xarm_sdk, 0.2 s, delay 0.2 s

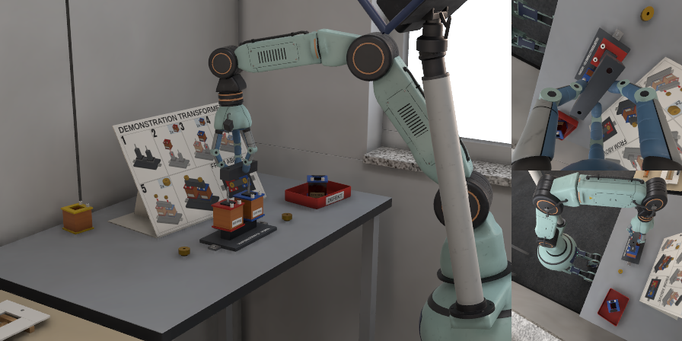R 502 83 184, -9 1 -100, 99 -9 -9, 36, tips 0 -25 150, 22 14 147, -23 13 147. Base. Camera -474 1721 717, 47 -84 -28, -87 -49 -1
arm.set_servo_cartesian([502.4, 83.1, 184.1, -174.9, 0.0, 84.9])
arm.set_gripper_position(212)
arm.move_thumb(0.0, -25.1, 149.6)
arm.move_index(21.8, 13.6, 146.6)
arm.move_middle(-23.2, 12.9, 146.7)
base.move(0.0, 0.0, 0.0)

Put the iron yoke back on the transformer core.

arm.set_servo_cartesian([502.5, 83.1, 182.1, -174.9, 0.1, 84.9])
arm.set_gripper_position(124)
arm.move_thumb(0.0, -6.5, 142.5)
arm.move_index(16.3, -1.2, 142.0)
arm.move_middle(-20.1, 0.2, 143.0)
base.move(-0.1, 0.0, 0.0)
